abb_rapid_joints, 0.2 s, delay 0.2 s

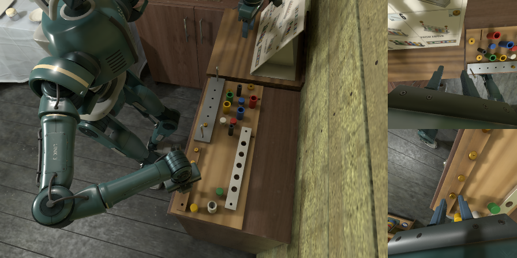R joints 75 71 -91 112 -100 78 -85, 395 -332 65, -1 0 -100, 80 60 -1, 28. L joints 98 49 -88 89 -85 97 -156, 506 268 232, 0 -1 -100, -29 -96 1, 42. Torso joints 395. Base. Camera 543 -554 917, -18 46 -87, 97 24 -7
T_ROB_R: MoveAbsJ [74.8,70.6,-90.5,112.0,-100.2,78.5,-84.7], vmax, fine, tool0;
T_ROB_R: g_MoveTo 28.4;
T_ROB_L: MoveAbsJ [97.6,48.6,-88.4,89.1,-84.7,97.1,-156.0], vmax, fine, tool0;
T_ROB_L: g_MoveTo 41.8;
Set_torso [394.8];
Set_base [0.0,0.0,0.0];

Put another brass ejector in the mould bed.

T_ROB_R: MoveAbsJ [72.7,69.7,-91.4,110.8,-101.9,76.1,-84.5], vmax, fine, tool0;
Set_base [-0.1,0.0,0.0];
